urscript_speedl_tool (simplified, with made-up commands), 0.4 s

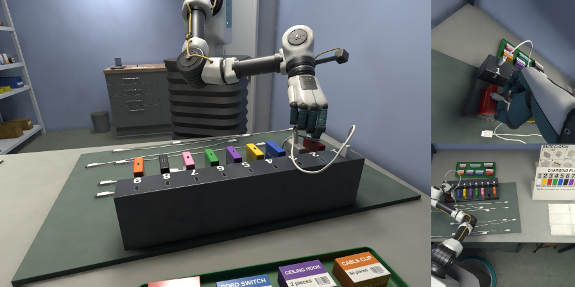R 213 216 546, 0 100 0, 0 0 -100, 9, tips 18 30 107, 18 64 108, 6 43 74, -10 40 66, -21 39 60. Base. Camera 347, -1 39 92, 100 2 0

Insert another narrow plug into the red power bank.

speedl(in_tool([0.000, 0.001, 0.023, -0.01, 0.00, 0.04]), a=5)
rq_move(231)
set_thumb([0.000, 0.000, 0.000])
set_index([0.000, 0.000, 0.000])
set_middle([0.000, 0.000, 0.000])
set_ring([0.000, 0.000, 0.000])
set_little([0.000, 0.000, 0.000])
set_base([0.000, 0.000, 0.000])
